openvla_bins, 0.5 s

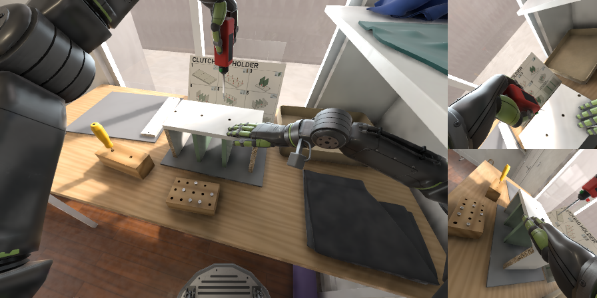R 93 16 512, -17 56 81, -77 -59 24, 30, tips 55 104 75, 27 143 97, 4 154 101, -18 145 97, -39 121 88. L 1 -280 449, 1 68 73, -55 61 -57, 36, tips 19 -22 124, 20 -73 126, 3 -72 125, -13 -66 121, -27 -68 109. Base. Head 0 47. Camera 525, 0 -68 -73

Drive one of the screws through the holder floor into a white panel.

128 128 128 128 128 128 40 128 128 128 128 128 128 128 129 128 128 128 128 128 128 128 104 116 138 128 128 128 55 128 128 128 128 128 128 128 128 128 128 128 128 128 128 128 128 128 128 128 128
